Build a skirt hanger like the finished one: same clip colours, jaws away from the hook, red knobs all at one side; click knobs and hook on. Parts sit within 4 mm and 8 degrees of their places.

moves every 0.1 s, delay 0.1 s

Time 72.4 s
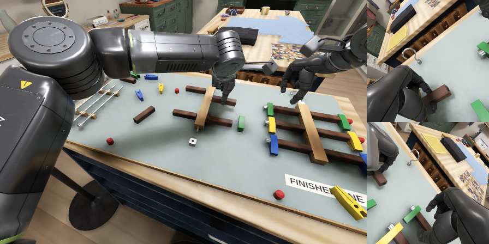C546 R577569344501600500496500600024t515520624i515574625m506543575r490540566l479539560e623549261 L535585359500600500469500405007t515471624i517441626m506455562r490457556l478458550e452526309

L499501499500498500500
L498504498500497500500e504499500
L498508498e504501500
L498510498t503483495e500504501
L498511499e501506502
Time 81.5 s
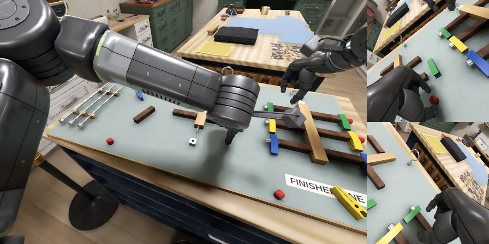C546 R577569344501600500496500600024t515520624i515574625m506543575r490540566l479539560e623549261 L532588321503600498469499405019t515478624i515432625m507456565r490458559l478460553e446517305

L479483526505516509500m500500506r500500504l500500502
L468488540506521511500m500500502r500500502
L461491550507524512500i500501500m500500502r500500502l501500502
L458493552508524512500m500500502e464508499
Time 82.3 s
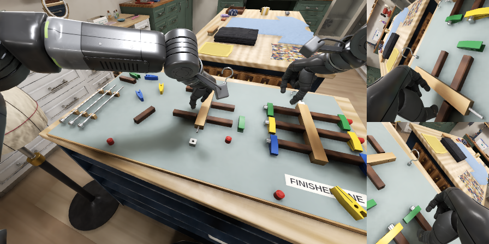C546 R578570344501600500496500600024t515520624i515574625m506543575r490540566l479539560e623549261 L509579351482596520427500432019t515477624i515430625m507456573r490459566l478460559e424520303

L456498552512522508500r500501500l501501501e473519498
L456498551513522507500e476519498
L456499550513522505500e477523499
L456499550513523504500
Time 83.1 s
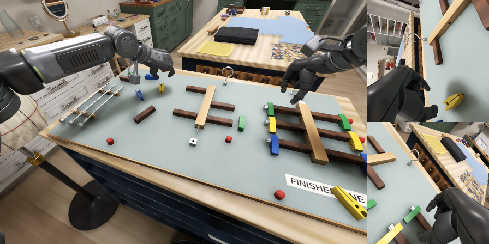C546 R578569344501600500496500600024t515520624i515574625m506543575r490540566l479539560e624549261 L476578393491581558401501484019t515477624i515430625m507456574r490460566l479461560e407539303

L465505539513520501500
L471505533512518500500
L479508524510515500500
L485508516509512500500
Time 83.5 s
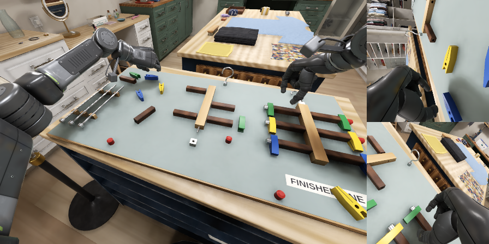C546 R578570344501600500496500600024t515520624i515574625m506543575r490540566l479539560e624549261 L463580409508571570401501511019t515477624i515430625m507456574r490460566l479461560e412553307

L491506508506508500500
hold
hold
hold
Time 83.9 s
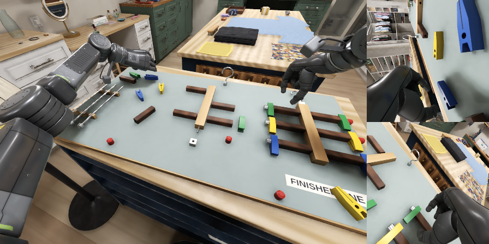C546 R578570343501600500496500600024t515520624i515574625m506543575r490540566l479539560e624549260 L459583414518565574403500523019t515477624i515430625m507456574r490460566l479461560e419555310

L500498498
Lt500503500i500497500
Lt500509500i500491500
Lt500514500i500486500
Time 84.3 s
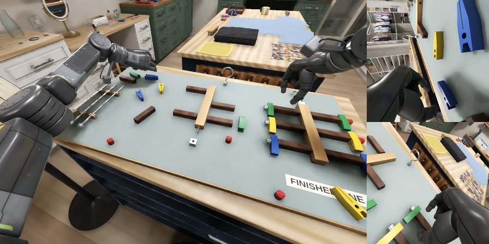C546 R578570344501600500496500600024t515520624i515574625m506543575r490540566l479539560e624549261 L459583414517565574403500522019t515477624i515429625m507456574r490460566l479461560e419555310

Lt500517500i500484500
Lt500518500i500483500
Lt500513500i500488500
Li500493500
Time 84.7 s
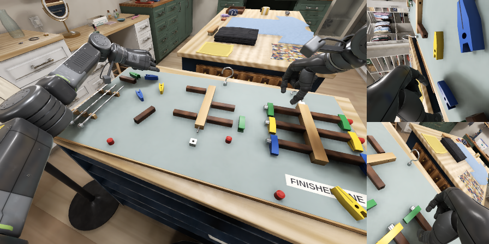C546 R578570344501600500496500600024t515520624i515574625m506543575r490540566l479539560e624549261 L459583414517565574403500522047t515495624i515411625m507456574r490460566l479461560e419555310

hold
hold
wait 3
L501499497
hold
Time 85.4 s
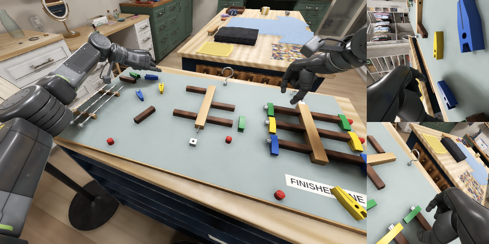C546 R578570344501600500496500600024t515520624i515574625m506543575r490540566l479539560e624549261 L459583414517565574403500522058t515503624i515404625m507456574r490460566l479461560e419555310

hold
hold
L500505498t500495500i500505500
L501512498500499500500
L500517498t500495500i500505500
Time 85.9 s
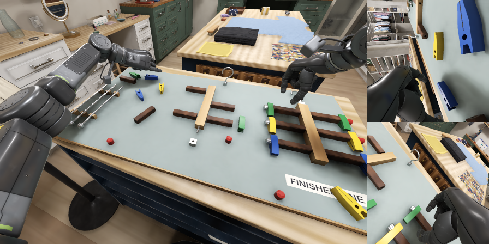C546 R578570344501600500496500600024t515520624i515574625m506543575r490540566l479539560e624549261 L460583413517565574403500522056t515502624i515405625m507456574r490460566l479461560e418556310

L500516499t500495500i500505500
L499513499t500495500i500505500
L500509498t500495500i500505500
Lt500495500i500505500
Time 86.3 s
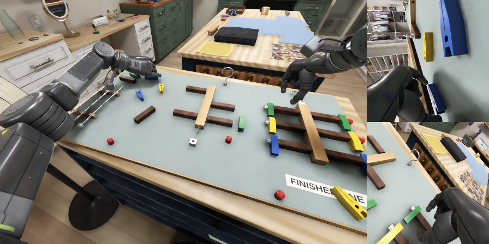C546 R578570344501600500496500600024t515520624i515574625m506543575r490540566l479539560e624549261 L460590413516565575402500522046t515495624i515412625m507456574r490460566l479461560e418559309

L500501498t500496500i500505500
Lt500501500i500501500
Lt500494500i500506500r500500499l500500499
Lt501487499i501512499m500500497r500500497l500500498
Lt501481499i501517499l501500497
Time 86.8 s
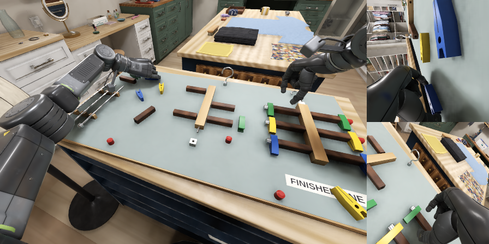C546 R578570344501600500496500600024t515520624i515574625m506543575r490540566l479539560e624549261 L460591413516565575402500522041t515492624i515416625m507456574r490460566l479461560e418560309

Lm500500497r500500497
L500493499t501481498i502519498m500500497r500500497l501499497
L500484499m500500497r500500497
L503478497498497500500m500500497r500500497l500500498
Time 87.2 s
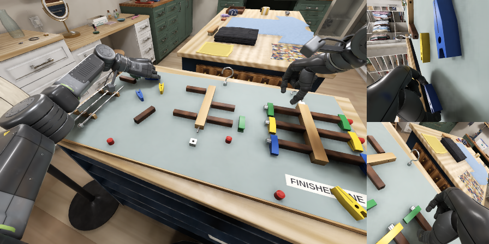C546 R578570344501600500496500600024t515520624i515574625m506543575r490540566l479539560e624549261 L460591413516565574402500522039t515490625i515416626m507456570r490460562l479461556e418560309

L510479495493493501500m500500497r500500497l500500498e501482500
L524482490486486502500
L542484485480480502500m500500497r500499497l500499498
L557486480476476500500
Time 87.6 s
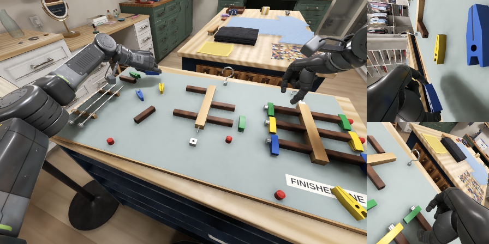C546 R578569343501600500496500600024t515520624i515574625m506543575r490540566l479539560e624549260 L464584412509571570401500513038t515490624i516417626m507456566r490460559l479461554e418553309

L564488478474474498500
L566491477473474496500i501519498m500499498r499499499l500499499e554475507
L565494477474474494500e559480505
L565495477475475491500
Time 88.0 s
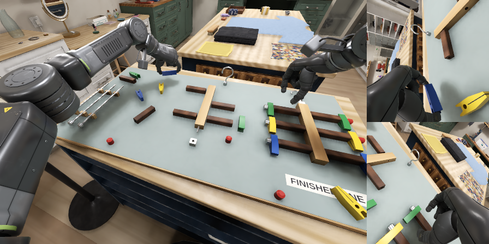C546 R578569343501600500496500600024t515520624i515574625m506543575r490540566l479539560e624549261 L486580403492590542402500480039t515490624i515417626m507456564r490459557l479460552e431543312

L564496477476475489500r500498499l500499499
L563497477478475488500
L562498476479475486500
L562500475480475484500
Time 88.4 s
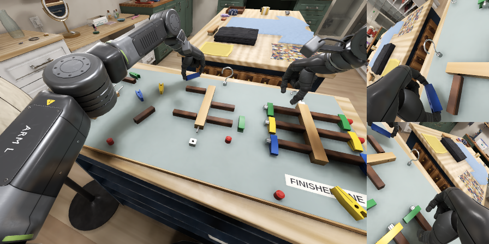C546 R578570343501600500496500600024t515520624i515574625m506543575r490540566l479539560e623549261 L511580394495600509414500449039t515490624i515417626m507455563r490458556l478458551e454540312

L560502475481475482500
L558504475482475481500e516505497
L554505477484476480500e505505500
L548506479487478481500e498507501
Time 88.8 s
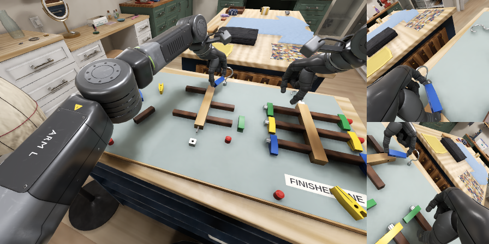C546 R577570344501600500496500600024t515520624i515574625m506543575r490540566l479539560e623549261 L536581384519597485436501423039t515490624i515417626m507455563r490457556l478458551e465542310

L540508481489480482500e493511503
L530508485492482484500e491511504
L519508489494485486500e490511504
L510507493496490490500
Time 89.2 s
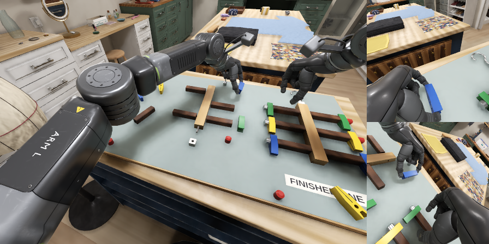C546 R577570344501600500496500600024t515520624i515574625m506543575r490540566l479539560e623549261 L554583377545587480459500409039t515490624i515417626m507455563r490457556l478458551e463545311

L504503496498495494500
hold
L499499499
hold
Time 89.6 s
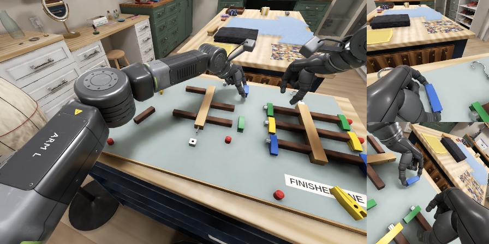C546 R577570344501600500496500600024t515520624i515574625m506543575r490540566l479539560e623549261 L557586375555581481468500405039t515490624i515417626m507455563r490457556l478458551e460547312

hold
hold
L498498499
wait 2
L496501498499499497500
L494504498498498495500
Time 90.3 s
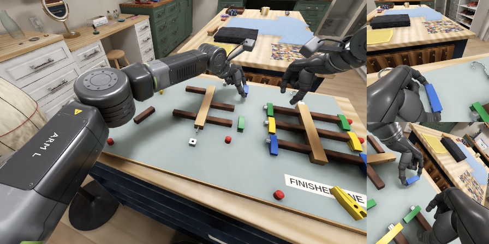C546 R577570344501600500496500600024t515520624i515574625m506543575r490540566l479539560e623549261 L557586376555581481468500405039t515490624i515417626m507455563r490457556l478458551e460547312

L494509498498498495500
L497511499
L499511498
L500509498
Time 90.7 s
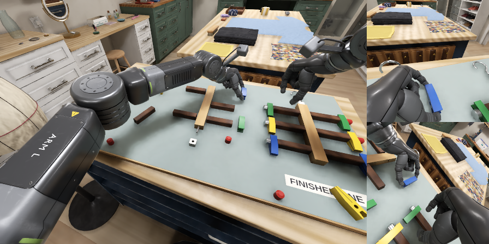C546 R577570344501600500496500600024t515520624i515574625m506543575r490540566l479539560e623549261 L556589375560578481470500405039t515490624i515417626m507455563r490457556l478458551e457549313

L499505498
L498503499
hold
hold
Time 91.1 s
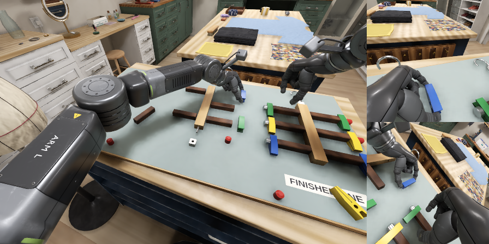C546 R577570344501600500496500600024t515520624i515574625m506543575r490540566l479539560e623549261 L556592375560578481469500405039t515490624i515417626m507455563r490457556l478458551e456551313

hold
L499499499500500501500t501486499i501514499
Lt500495500i500505500
L500498498501500502500t500501500i500499500
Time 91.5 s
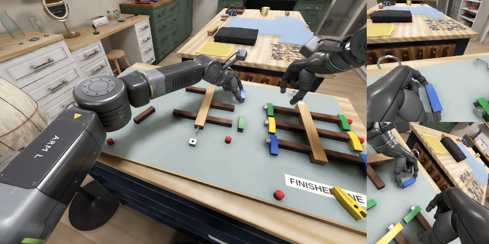C546 R577570344501600500496500600024t515520624i515574625m506543575r490540566l479539560e623549261 L556592375559578481470500405039t515490624i515416626m507455563r490457556l478458551e457551313

Lt500501500i500499500
L500498498501500502500t500502500i500498500
Lt500502500i500498500
L499498499501500502500t500506500i500495500m500500502r500501501l500501501
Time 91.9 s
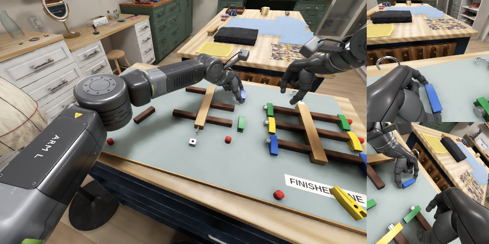C546 R577570344501600500496500600024t515520624i515574625m506543575r490540566l479539560e623549261 L556592375557580482470500405043t515492624i515414626m507455563r490457556l478458551e457550313

L499497499t500507500i500493500m500501506r500503503
L499491499m500502507r500502506l501502505
L499485498m500501507l501501503
L498478498m500500506r500500503l501501506
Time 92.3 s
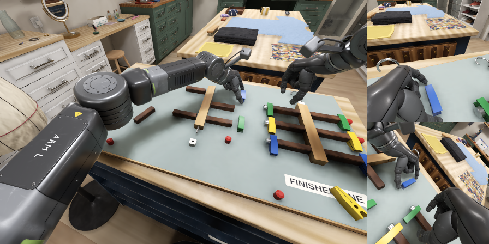C546 R577570344501600500496500600024t515520624i515574625m506543575r490540566l479539560e623549261 L556590375556581482470500405052t515499625i515407626m507457569r490460560l478460554e458549312

L498475498499500499500r500500502
L498476499499500497500r500500502l500501504e499491499
L498481499499500496500r500500502l500500502e498495500
L498489500499500497500r500500502l500500501e500498500
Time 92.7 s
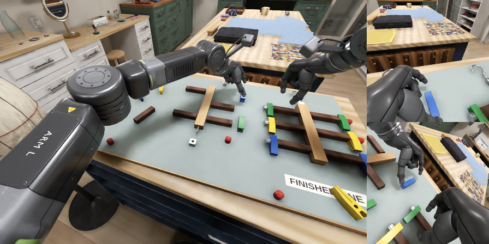C546 R577570344501600500496500600024t515520624i515574625m506543575r490540566l479539560e623549261 L556582375558579481470500405053t515499625i515407626m507456574r490460563l479461559e458546312

Lr500500502
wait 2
L499499498
B500500499
B500503492
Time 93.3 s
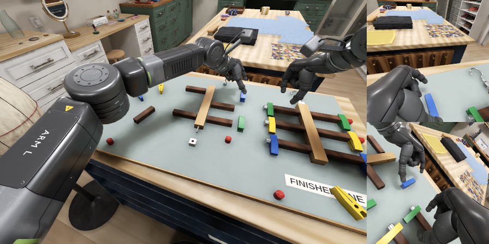C546 R577570344501600500496500600024t515520624i515574625m506543575r490540566l479539560e623549261 L556580375559578481470499405053t515499625i515407626m507456574r490460566l478461559e457545312

B500509478
B500515462
B499521448
B499525437
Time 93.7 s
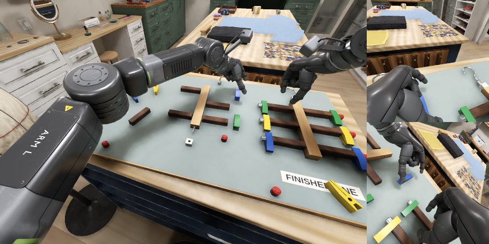C546 R577570344500600500496500600024t515520624i515574625m506543575r490540566l479539560e623549261 L556580375559578481470499405053t515499625i515407626m507456574r490460566l478461559e456545312

B500528429
B501529427
B500530426
B500528429
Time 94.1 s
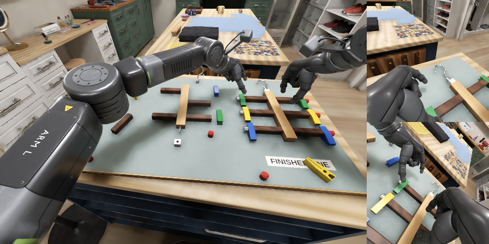C546 R577569344501600500496500600024t515520624i515574625m506543575r490540566l479539560e623549261 L556580375559578481470500405053t515499625i515407626m507456574r490460566l478461559e457545313

B500524438
B500520449
B500515462
B500508479
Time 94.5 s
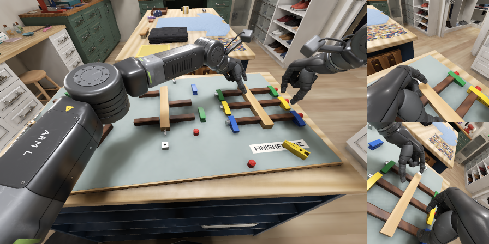C546 R578569344501600500496500600024t515519624i515574625m506543575r490540566l479539560e624549261 L556580375559578481470499405053t515499625i515407626m507456574r490460566l478461559e458545312

hold
hold
hold
hold
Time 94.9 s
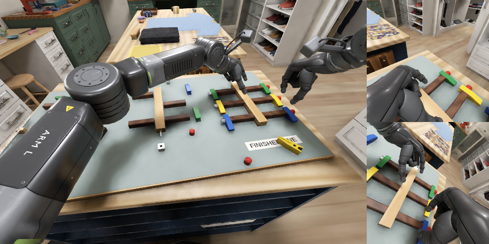C546 R578570344500600500496500600024t515519624i515574625m506543575r490540566l479539560e623549261 L556580375559578481470499405053t515499625i515407626m507456574r490460566l478461559e457545312

hold
hold
hold
hold
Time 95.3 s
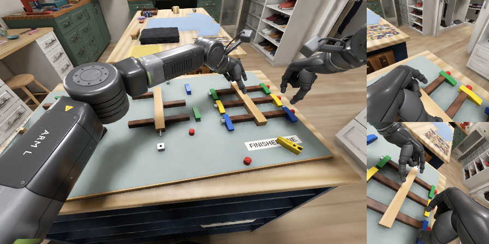C546 R577570344501600500496500600024t515519624i515574625m506543575r490540566l479539560e623549261 L556580375559578481470499405053t515499625i515407626m507456574r490460566l478461559e457545312

R501501493500496505500t500495500i500505500 L490499497501502501500t500503500i500497500
R502504486499491510500t500489500i500511500 L479498495501505503500
R505507478497485517500t500485500i500515500 L465497492502508506500
R505507475496480521500t500483500i500517500 L456497489504512508500
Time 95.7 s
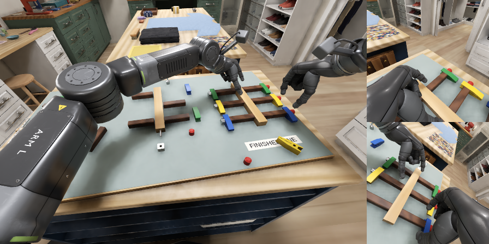C546 R578571340492600499488500599035t515513624i515582625m506543575r490540566l479539560e625551257 L551580374557580479466500406057t515502624i515404626m507456574r490460566l478461559e453544313

R507508475495478524500t500487500 L446497488505515511500e458496500
R506508476493478524500 L439497486506518512500e455495498
R506509478491478523500i500502500 L436496485508520513500e454496495
R505510478489478522500 L435497485509521513500e455497493
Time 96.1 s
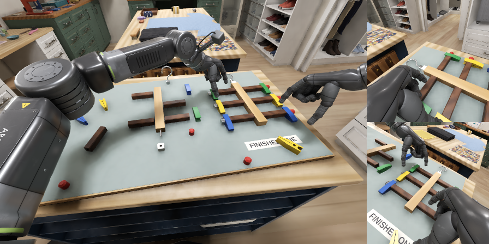C546 R579574331465592485461500592057t515497625i515596625m506543575r490540566l479539560e630557248 L530579370540588476448500415057t515502624i515404626m507456574r490460566l478461559e437543313

R504513481488479521500 L435496484510522513500e458496491
R502515484488480518500 L436497484511522513500
R501515489490484514500 L435496483512523512500
R500514493492489509500 L435497483513523511500
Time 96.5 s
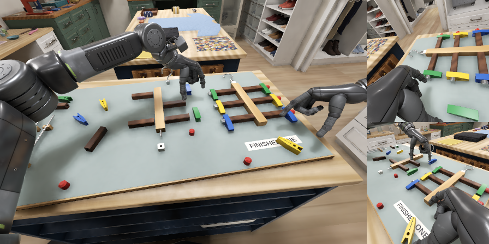C546 R581579323450576460437499578058t515497624i515596626m506543575r490540566l479539560e629563250 L505579364518597481426500433057t515502624i515404626m507456574r490460566l478461559e419541309

R500509496495494504500 L434497483514523510500e455502479
R499503498 L434498483515523509500e455504476
L434497482516523508500e455504472
L434498482516523507500
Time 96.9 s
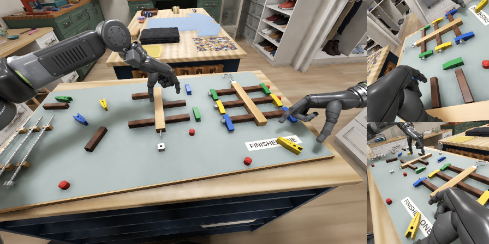C546 R581582321449571451431500573058t515497624i515596626m506543575r490540566l479539560e627566253 L479578358501600498409500458057t515502624i515404626m507456574r490460566l478461559e401542301

L434499482517524505500
L434500482517524504500
L433500482518524502500
L433500483519525501500e464511454
